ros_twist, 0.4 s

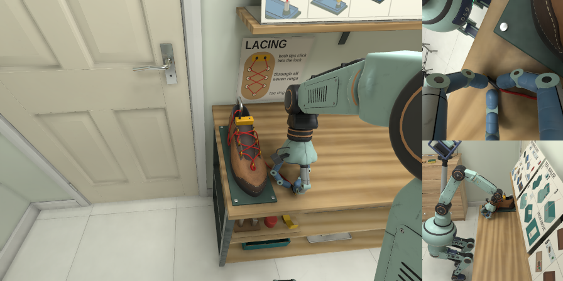R 346 -54 825, -48 1 -88, 88 -1 -48, 15, tips 0 -15 133, 14 7 132, -14 7 132. Base. Head -5 46. Camera 91 203 1305, 70 -6 -72, -8 -100 0

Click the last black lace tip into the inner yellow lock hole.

twist: {linear: {x: 0.000, y: 0.000, z: 0.002}, angular: {x: 0.00, y: 0.00, z: 0.00}}
gripper: {position: 0.000}
thumb: {thumb_x: 0.000, thumb_y: 0.012, thumb_z: 0.000}
index: {index_x: -0.011, index_y: -0.005, index_z: 0.000}
middle: {middle_x: 0.011, middle_y: -0.006, middle_z: -0.001}
cmd_vel: {linear: {x: 0.000, y: 0.000}, angular: {z: 0.000}}
head: {pan: 0.00, tilt: 0.00}
